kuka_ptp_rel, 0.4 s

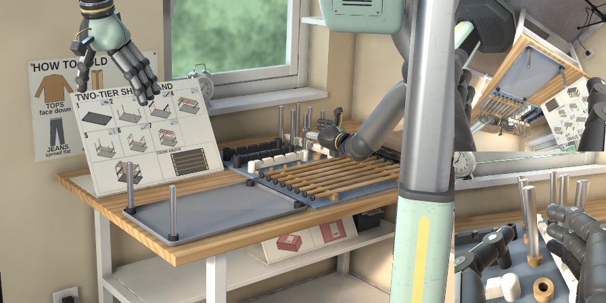R joints -30 3 20 69 37 36 129, 242 -590 104, 68 -73 0, -73 -68 -1, 36, tips 0 -28 145, 23 26 146, 0 26 147, -23 26 146. L joints 126 68 -132 108 -71 23 -60, 461 362 404, -4 -26 -96, 99 -14 0, 126, tips 0 76 145, 23 -74 147, 0 -74 147, -23 -74 147. Torso joints 926. Base. Camera -114 1518 666, 28 -92 -29, -96 -29 1

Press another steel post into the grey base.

R: PTP_REL {A1 0.03, A2 0.10, A3 0.00, A4 0.33, A5 0.04, A6 -0.99, A7 -0.55}
R: GRIP(36.9)
L: PTP_REL {A1 -0.02, A2 -0.05, A3 0.01, A4 -0.01, A5 0.02, A6 0.01, A7 0.04}
